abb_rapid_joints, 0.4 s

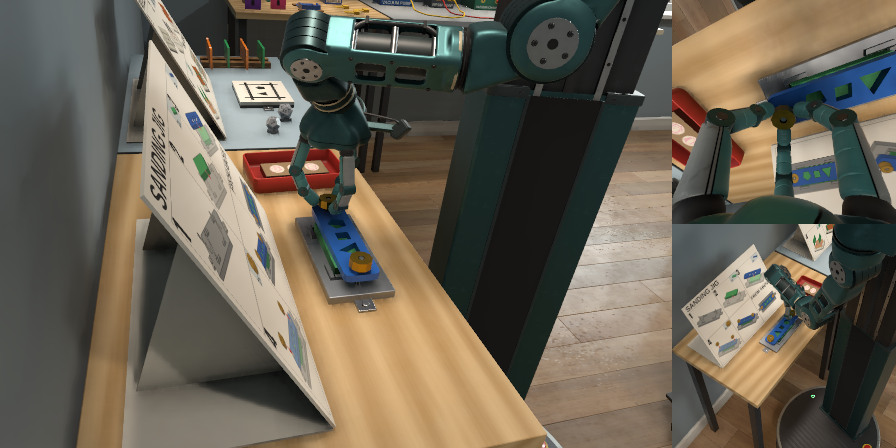R joints 98 14 74 -36 -107 -66, -33 -333 55, 0 0 -100, 80 -60 0, 27, tips 0 -22 152, 19 11 152, -18 11 152. Torso joints 835. Base. Camera 673 -388 432, -86 8 -51, 5 100 9
MoveAbsJ [98.5,14.4,74.3,-36.3,-106.8,-66.4], vmax, fine, tool0;
g_MoveTo 26.6;
Set_thumb [0.0,-22.1,151.6];
Set_index [18.7,10.8,151.9];
Set_middle [-18.2,10.5,151.8];
Set_torso [834.8];
Set_base [0.0,0.0,0.0];

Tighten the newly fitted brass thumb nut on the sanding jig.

MoveAbsJ [97.6,5.3,86.6,-38.8,-83.6,-100.8], vmax, fine, tool0;
g_MoveTo 42.3;
Set_thumb [0.0,-28.7,151.4];
Set_index [25.9,14.9,151.8];
Set_middle [-25.6,14.7,151.7];
